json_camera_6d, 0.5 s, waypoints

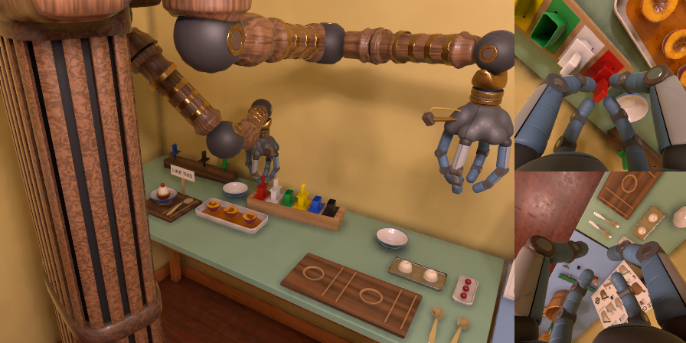R 466 20 959, -1 90 43, 72 -30 63, 55, tips 0 -37 179, 27 0 179, 0 37 179, -27 0 179. L 21 20 1722, 2 89 46, -43 43 -80, 38, tips 0 31 176, 22 -1 178, -1 -27 178, -21 -1 178. Base. Camera 898, 1 -90 -43
{"right": {"position": [0.466, 0.020, 0.959], "rotation": [-0.698, -0.318, 0.642, 0.716, -0.296, 0.632], "gripper": 0.055, "thumb": [0.000, -0.037, 0.179], "index": [0.027, 0.000, 0.179], "middle": [0.000, 0.037, 0.179], "ring": [-0.027, 0.000, 0.179]}, "left": {"position": [0.021, 0.020, 1.722], "rotation": [0.902, 0.184, -0.390, -0.430, 0.426, -0.796], "gripper": 0.038, "thumb": [0.000, 0.031, 0.176], "index": [0.022, -0.001, 0.178], "middle": [-0.001, -0.027, 0.178], "ring": [-0.021, -0.001, 0.178]}, "base": [0.000, 0.000, 0.000]}

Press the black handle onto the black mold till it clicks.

{"right": {"position": [0.466, 0.021, 0.959], "rotation": [-0.698, -0.317, 0.642, 0.716, -0.295, 0.633], "gripper": 0.055, "thumb": [0.000, -0.037, 0.179], "index": [0.027, 0.000, 0.179], "middle": [0.000, 0.037, 0.179], "ring": [-0.028, 0.000, 0.179]}, "left": {"position": [0.021, 0.020, 1.722], "rotation": [0.902, 0.184, -0.390, -0.430, 0.426, -0.796], "gripper": 0.030, "thumb": [0.000, 0.025, 0.179], "index": [0.020, 0.000, 0.179], "middle": [0.000, -0.025, 0.179], "ring": [-0.020, 0.000, 0.179]}, "base": [0.000, 0.000, 0.000]}
